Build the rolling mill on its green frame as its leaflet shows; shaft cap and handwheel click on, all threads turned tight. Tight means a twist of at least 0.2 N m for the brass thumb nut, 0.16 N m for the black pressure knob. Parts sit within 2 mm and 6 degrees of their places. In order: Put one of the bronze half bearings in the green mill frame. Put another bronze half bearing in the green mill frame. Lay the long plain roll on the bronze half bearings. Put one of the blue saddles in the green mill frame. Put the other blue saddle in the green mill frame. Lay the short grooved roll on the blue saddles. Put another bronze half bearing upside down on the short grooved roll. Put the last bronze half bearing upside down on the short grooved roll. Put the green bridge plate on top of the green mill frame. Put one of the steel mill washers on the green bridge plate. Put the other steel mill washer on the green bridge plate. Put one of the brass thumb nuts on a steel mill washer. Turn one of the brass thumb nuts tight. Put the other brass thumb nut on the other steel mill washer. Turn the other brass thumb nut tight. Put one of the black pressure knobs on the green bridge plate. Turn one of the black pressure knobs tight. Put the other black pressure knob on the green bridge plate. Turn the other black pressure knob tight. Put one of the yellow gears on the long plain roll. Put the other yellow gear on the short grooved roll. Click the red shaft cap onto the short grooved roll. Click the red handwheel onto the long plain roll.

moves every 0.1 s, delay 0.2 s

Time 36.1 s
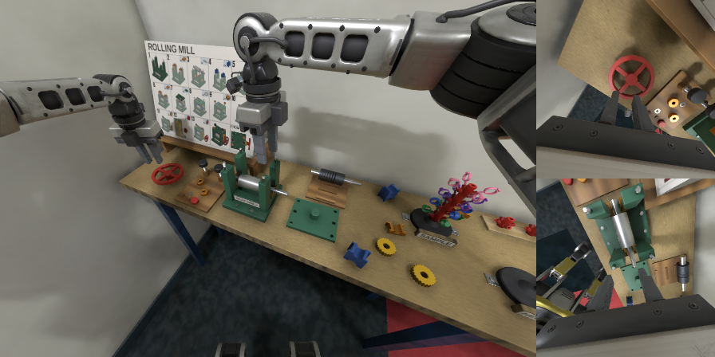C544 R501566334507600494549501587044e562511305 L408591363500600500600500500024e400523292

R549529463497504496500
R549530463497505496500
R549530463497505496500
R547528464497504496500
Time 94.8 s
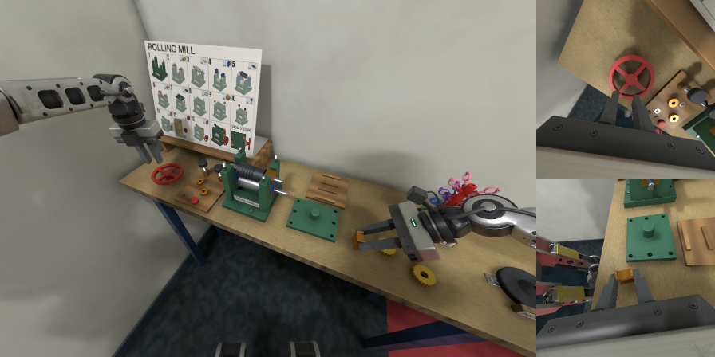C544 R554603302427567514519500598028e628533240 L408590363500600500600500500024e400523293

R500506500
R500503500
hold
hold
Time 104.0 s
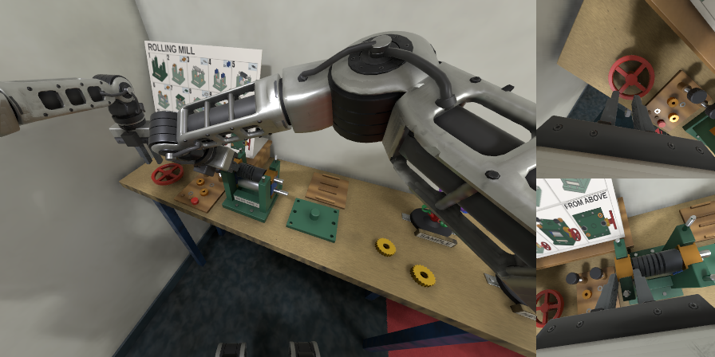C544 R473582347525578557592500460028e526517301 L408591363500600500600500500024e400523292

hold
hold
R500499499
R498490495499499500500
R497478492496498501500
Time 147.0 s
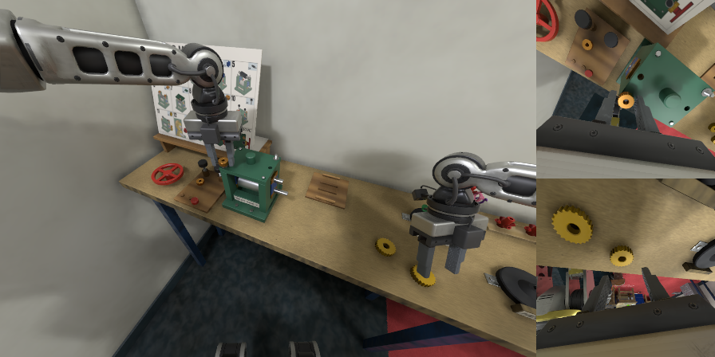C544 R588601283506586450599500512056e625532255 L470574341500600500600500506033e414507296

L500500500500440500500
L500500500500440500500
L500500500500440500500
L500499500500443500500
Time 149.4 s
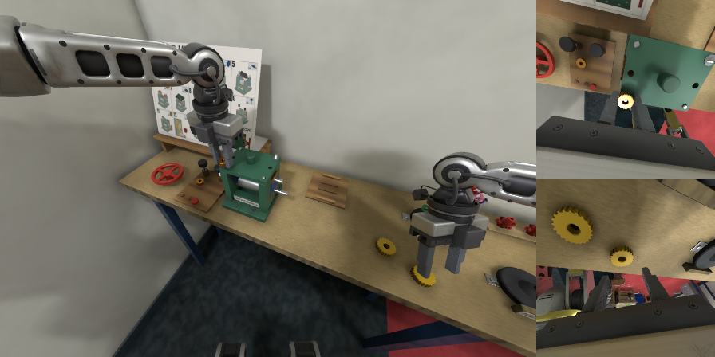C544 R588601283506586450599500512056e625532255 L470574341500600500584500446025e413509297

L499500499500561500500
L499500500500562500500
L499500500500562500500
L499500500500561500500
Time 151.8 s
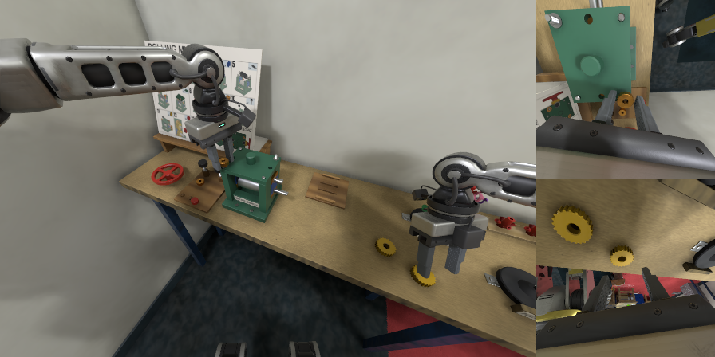C544 R588601283506586450599500512056e625532255 L470574341500600500446500416033e412515298

L500500500500440500500
L500500500500440500500
L500500500500440500500
L500500500500439500500e502490498
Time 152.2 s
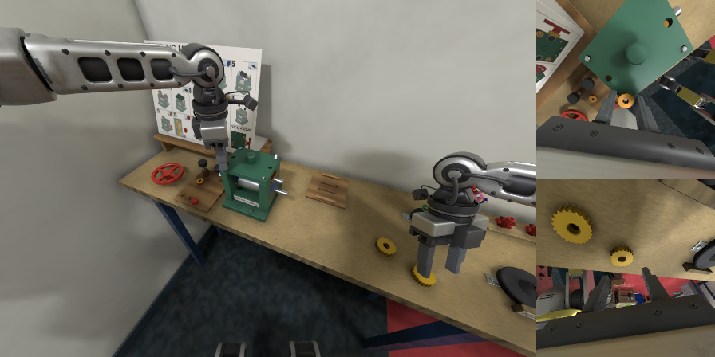C544 R588601283506586450599500512056e625532255 L470574341500600500530500405033e413512297

L500500500500439500500
L500499500500440500500
L500500500500440500500
L500500500500440500500
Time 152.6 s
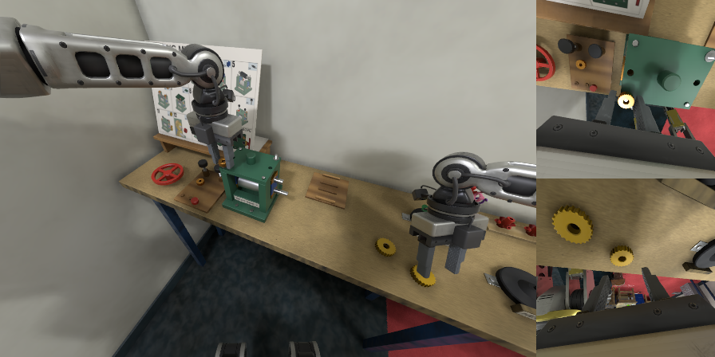C544 R588601283506586450599500512056e625532255 L470574341500600500593500463033e413509297

L500500500500440500500e505490498
L500500500500440500500
L500500500500440500500
L500500500500440500500
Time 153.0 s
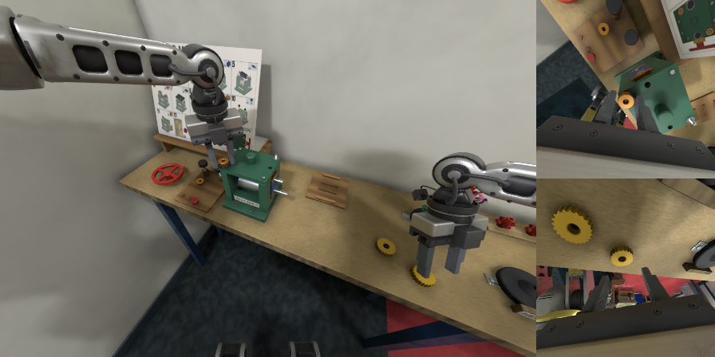C544 R588601283506586450599500512056e625532255 L470574341500600500588500548033e415505296

L500500500499440500500
L500500500499443500500e507488498
L500499500500458500500
L500500500500476500500
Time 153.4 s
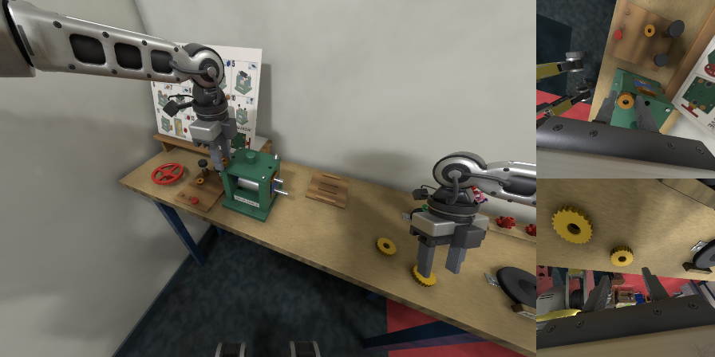C544 R588601283506586450599500512056e625532255 L470574341500600500519500598033e417501295

L500500499500490500500
L500500500
hold
hold
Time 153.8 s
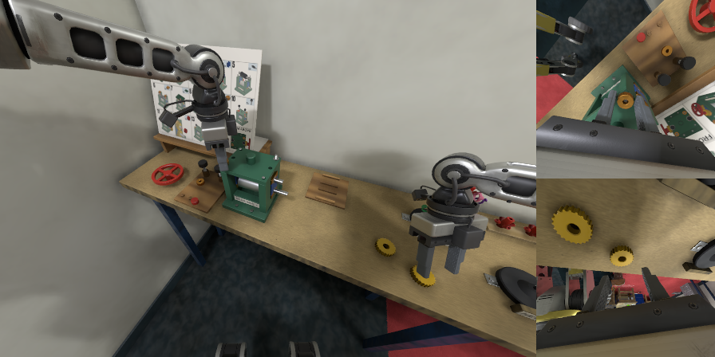C544 R588601283506586450599500512056e625532255 L470575341500600500477500597033e418499295

L500500500500500500481
hold
hold
hold
L500500500500514500500
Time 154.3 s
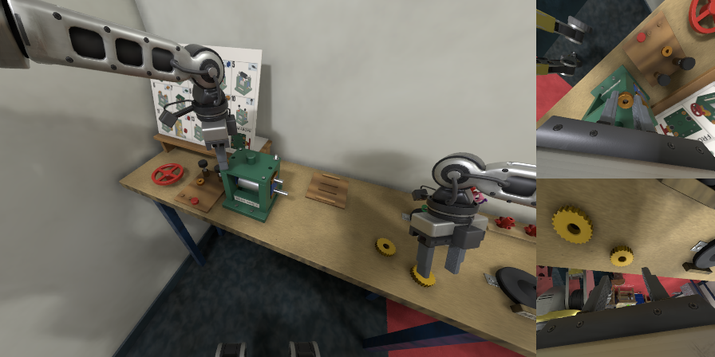C544 R588601283506586450599500512056e625532255 L470574341500600500476500597025e418499295

L500500500500538500500
L500500500500555500500
L500500500500560500500
L500500500500561500500
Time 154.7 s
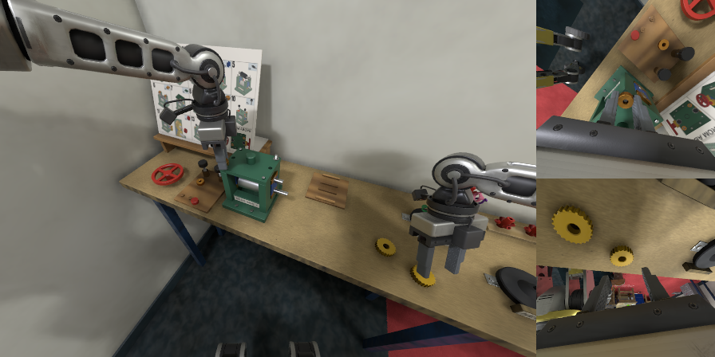C544 R588601283506586450599500512056e625532255 L470574341500600500501500600025e417500295

L500500500500561500500
L500500499500561500500
L500500499500561500500e497507501
L500500499500562500500
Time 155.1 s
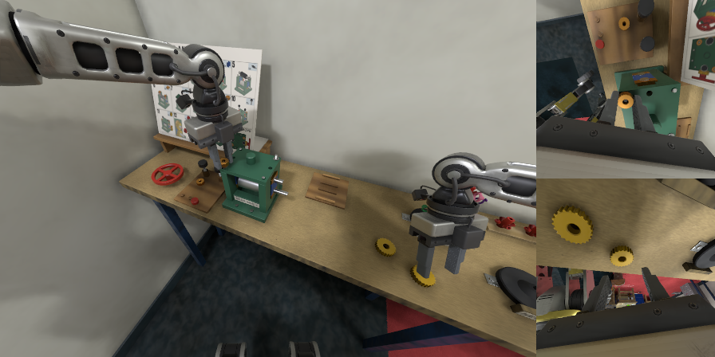C544 R588601283506586450599500512056e625532255 L470575341500600500578500562025e415505296

L500500499500562500500
L499500499500561500500
L499500499500561500500e497507501
L499500499500562500500
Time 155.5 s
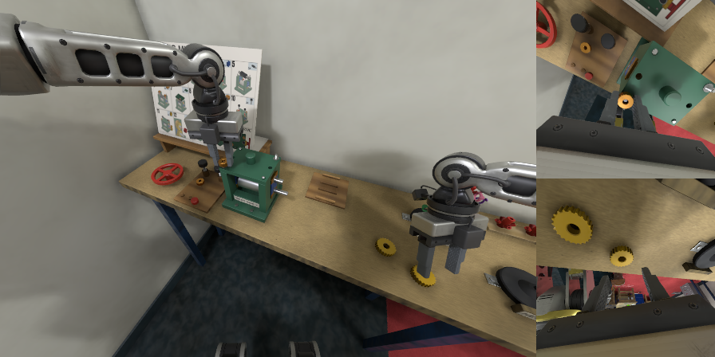C544 R588601283506586450599500512056e625532255 L470574341500600500597500477025e414509297

L499500499500562500500
L499500499500561500500e498504500
L499500500500561500500
L499500500500562500500
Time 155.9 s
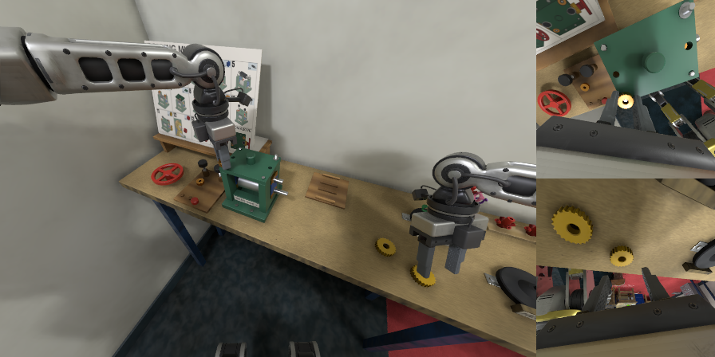C544 R587601283506586450599500512056e625532255 L470574341500600500543500410025e413512298

L499500500500562500500
L499500500500561500500
L499500500500561500500e498504500
L499500500500561500500
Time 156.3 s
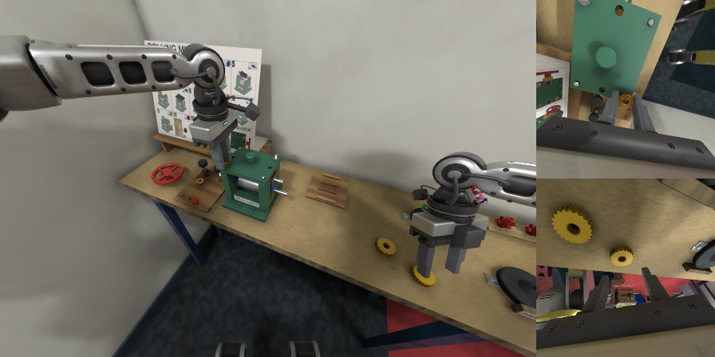C544 R587601283506586450599500512056e625532255 L470574341500600500456500410025e412514298

L499500500500561500500
L499500500500562500500
L499500500500562500500e499503500
L499500500500548500510
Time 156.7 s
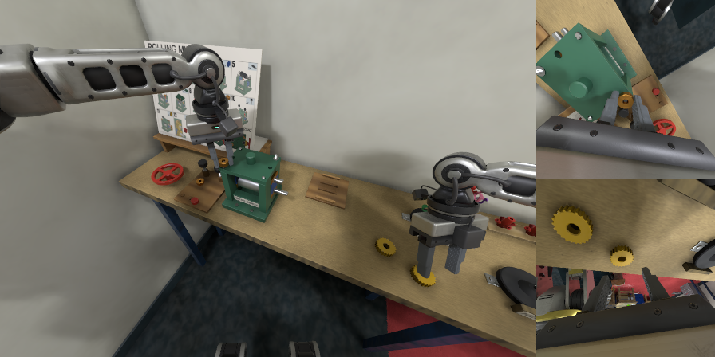C544 R588601283506586450599500512056e625532255 L470574340500600500402500478025e412517298

L499500500500524500508
hold
hold
L501500500500487500500
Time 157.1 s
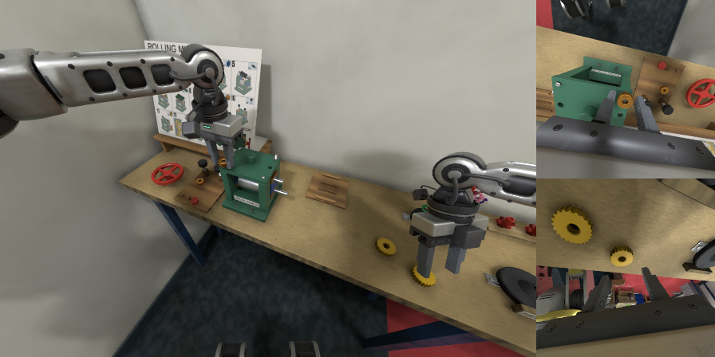C544 R588601283506586450599500512056e625532255 L470574341500600500410500543033e411518298

L501500500500464500500
L500500500500447500500
L500500500500441500500e501493499
L500500500500441500500
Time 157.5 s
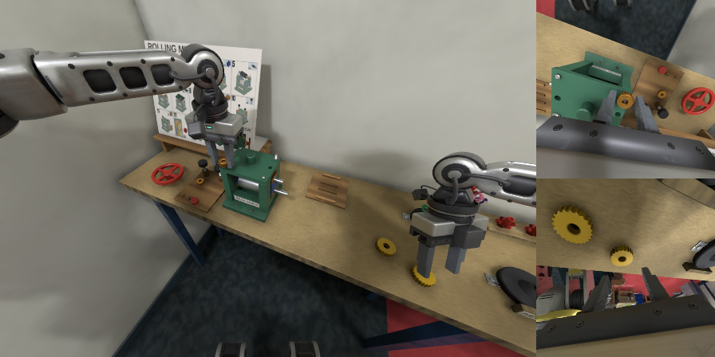C544 R588601283506586450599500512056e625532255 L470574341500600500402500521033e411518298

L501500500500441500500
L500500500500441500500
L500500500500441500500
L500500500500441499500e501493499
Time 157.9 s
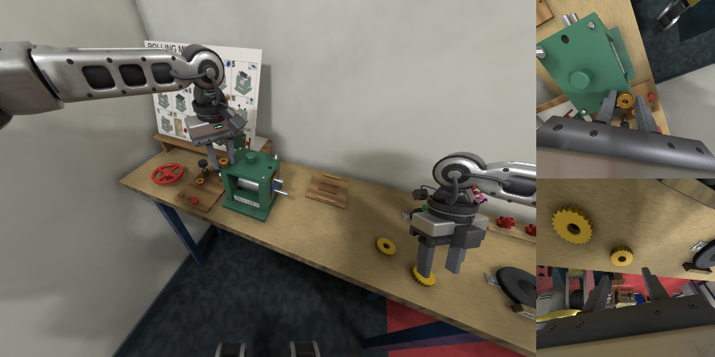C544 R588601283506586450599500512056e625532255 L470575341500600500420500440033e412515298

L500500500500441500500
L500500500500441500500
L500500500500441500500
L500500500500441500500
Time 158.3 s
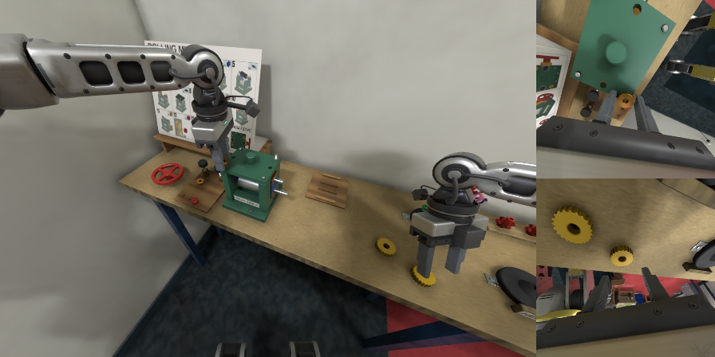C544 R588601283506586450599500512056e625532255 L470575341500600500494500400033e412513298

L500500500500440500500e503491499
L500500500500440500500
L501499500500441500500
L500500500500441500500
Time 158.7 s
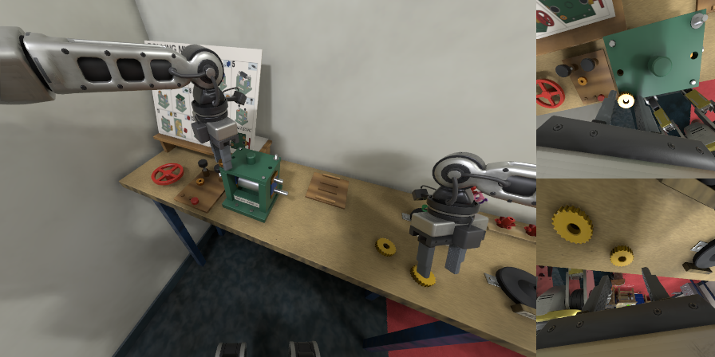C544 R588601283506586450599500512056e625532255 L470575341500600500573500431033e413511297

L500500500500441500500
L500500500500441500500e504490498
L500500500500441500500
L500500500500441500500
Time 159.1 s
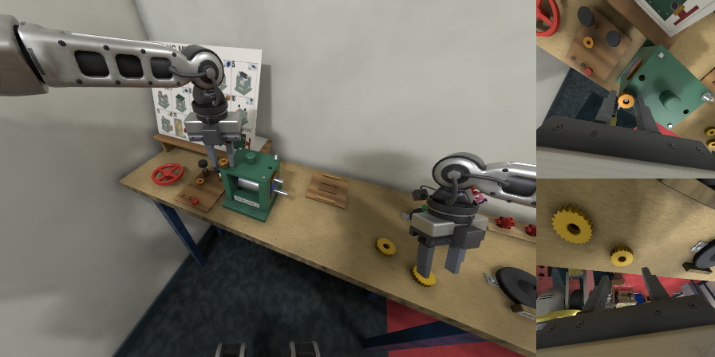C544 R588601283506586450599500512056e625532255 L470575341500600500599500511033e414508297

L500500500499441500500
L500500500499441500500
L500500500500441500500e506488497
L500500500500451500500
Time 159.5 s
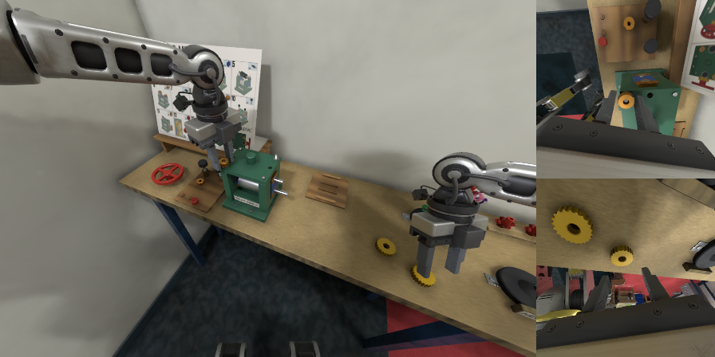C544 R588601283506586450599500512056e625532255 L470575341500600500556500583033e415504296

L500499500500468500500
L500500500500484500481
L500500500500494500500
L500500500
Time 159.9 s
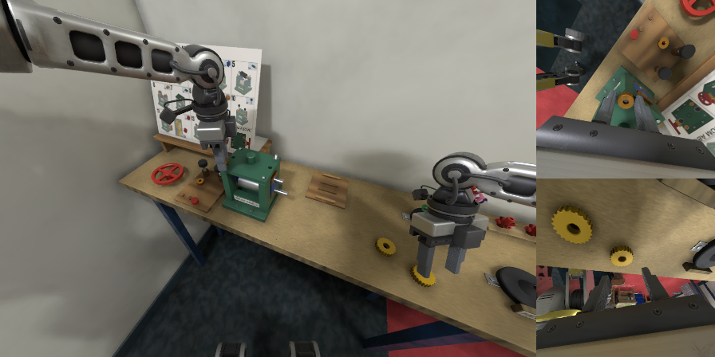C544 R588601283506586450599500512056e625532255 L470574341500600500491500600033e417500295

hold
L500500500500513500500
L500500500500537500500
L500500500500554500500
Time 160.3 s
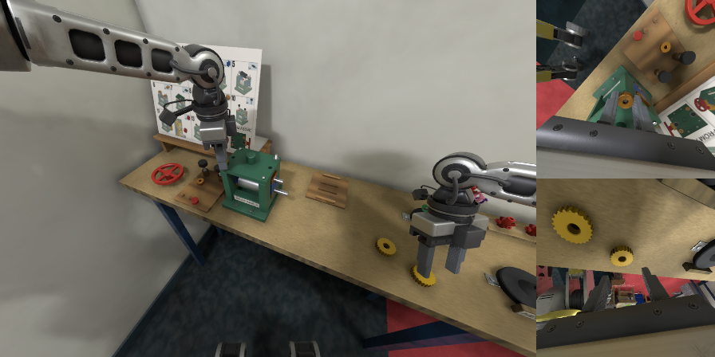C544 R588601283506586450599500512056e625532255 L470574341500600500485500599025e418500295

L500500500500560500500
L500500500500560500500
L500500500500560500500e497507502
L500500499500560500500
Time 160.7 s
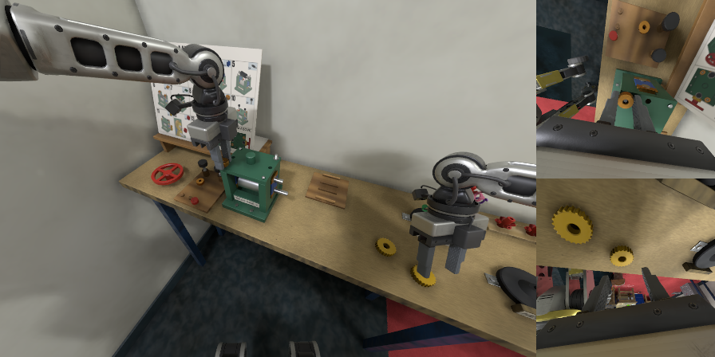C544 R588601283506586450599500512056e625532255 L470575341500600500550500586025e416504296

L500500499500561500500
L500500499500561500500
L500500499501561500500
L499500499501560500500
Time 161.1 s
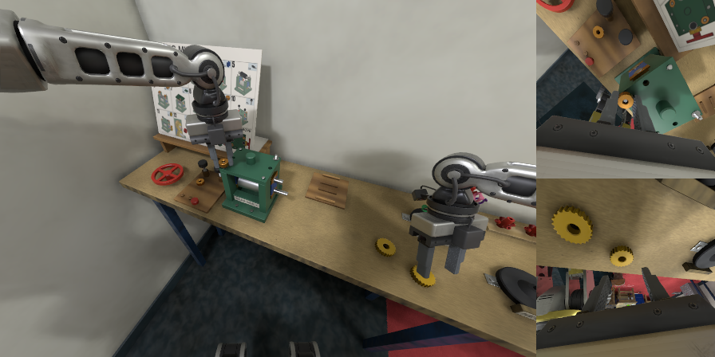C544 R588601283506586450599500512056e625532255 L470575341500600500599500516025e414507297

L499500499500560500500e498504500
L499500499500560500500
L499500499500561500500
L499500499500561500500
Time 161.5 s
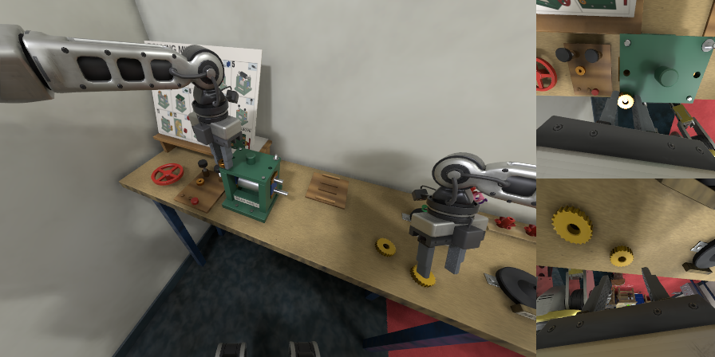C544 R587601283506586450599500512056e625532255 L470575341500600500575500434025e413511297

L499500500500560500500
L499500500500560500500
L499500500500560500500e499503500
L499500500500560500500
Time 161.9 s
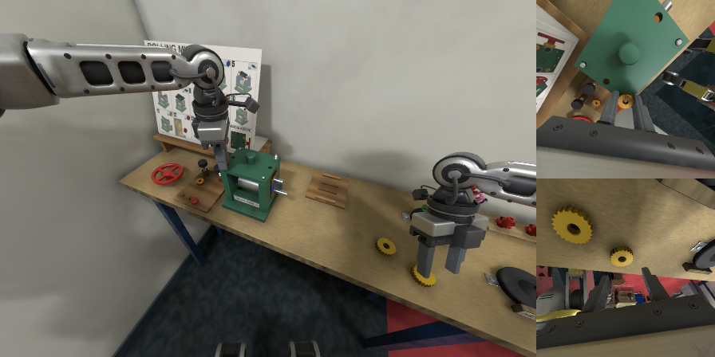C544 R587601283506586450599500512056e625532255 L470575341500600500496500400025e412514298

L499500500501561500500
L499500500501561500500
L499500500500561500500
L499500500500562500500e500503501
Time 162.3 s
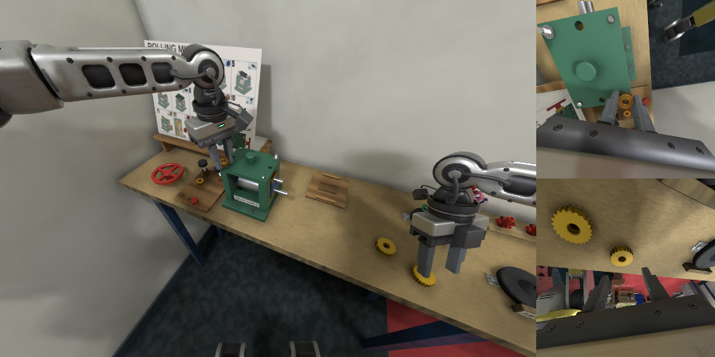C544 R587601283506586450599500512056e625532255 L470575341500600500421500439025e412516298

L499500500500561500500
L499500499500549500500
L499500499500526500500
hold
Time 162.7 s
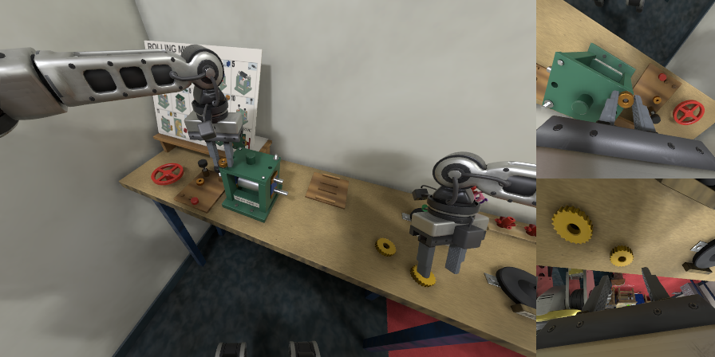C544 R587601283506586450599500512056e625532255 L470575341500600500402500522026e411518298

hold
L499500500500513501500
L499500500500524501500
L500500500500519500500
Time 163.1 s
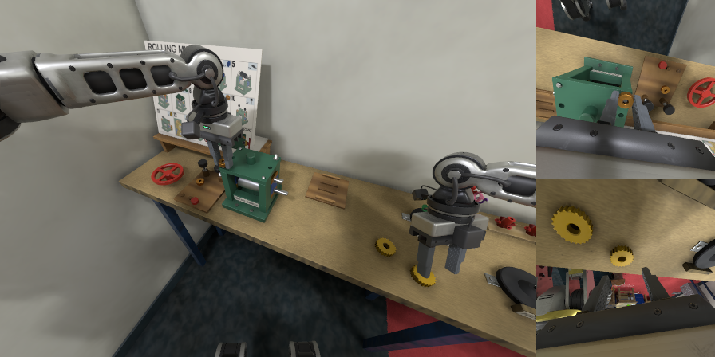C544 R588601283506586450599500512056e625532255 L470575341500600500410500543024e411519298

hold
L500500501500503500500
hold
hold
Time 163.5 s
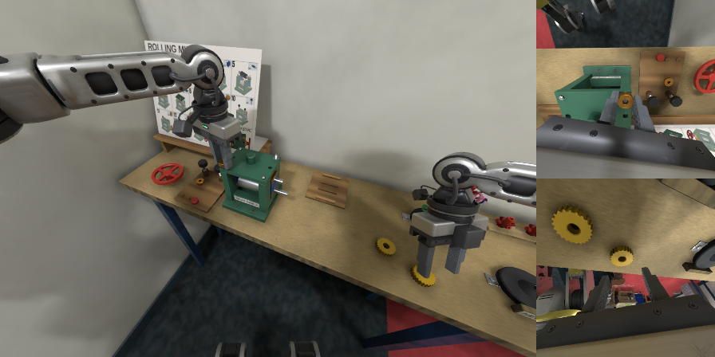C544 R588601283506586450599500512056e625532255 L470575340500600500421500561025e411519299

L500500501500509500500
L500500501500516500500
L500500500500513500500
hold
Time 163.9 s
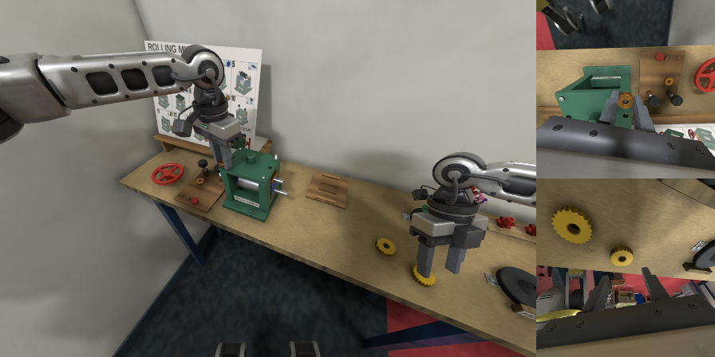C544 R587601283506586450599500512056e625532255 L470575341500600500424500564025e411519299

hold
L499500500500501500510
L499500500500501500508
hold
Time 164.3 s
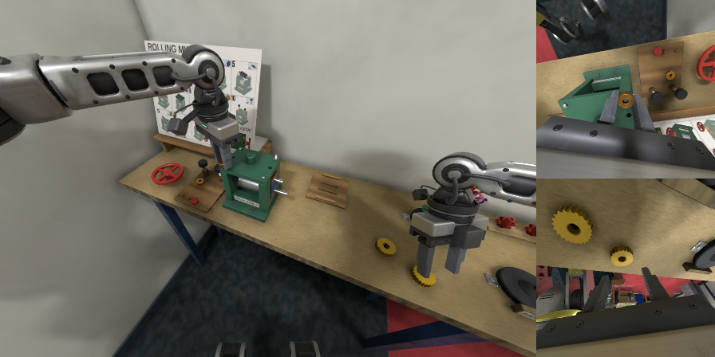C544 R588601283506586450599500512056e625532255 L470575341500600500431500572025e411520299

hold
L501500500500497500500
L500500500500481500500
L500500500500464500500e500494499
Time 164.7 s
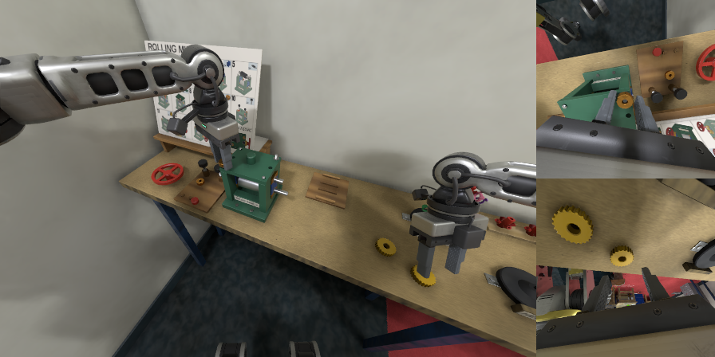C544 R588601283506586450599500512056e625532255 L470575341500600500431500573033e411520299

L500500500500455500500
L501500500500454500500
L500501500500454500500
L500500500500454500500
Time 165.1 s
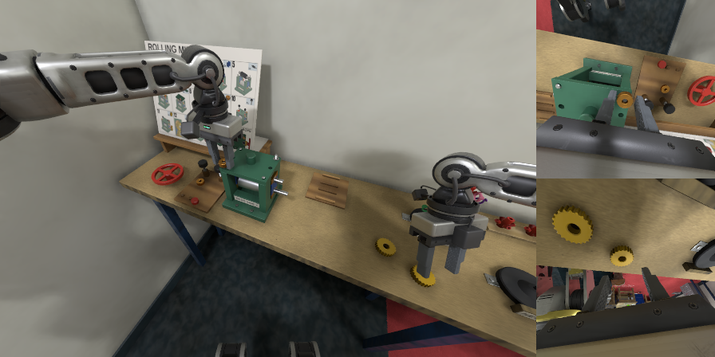C544 R588601283506586450599500512056e625532255 L470575341500600500407500537033e412518298

L500500500500454500500
L500500500500456500500e501494499
L500500500500466500500
L500499500500479500481
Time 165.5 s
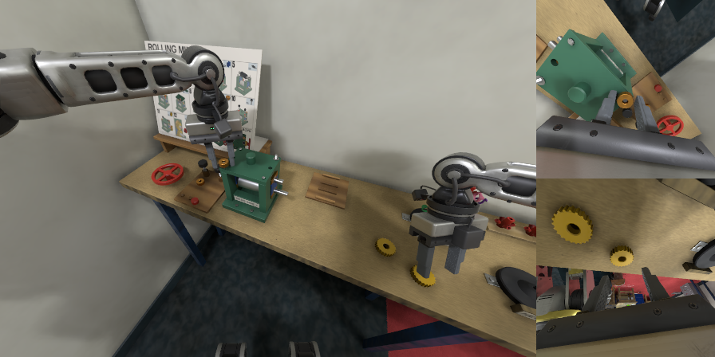C544 R588601283506586450599500512056e625532255 L470575341500600500404500471033e412517298

L500500500500491500500
hold
L500500500500499500500
L500500500500503500500
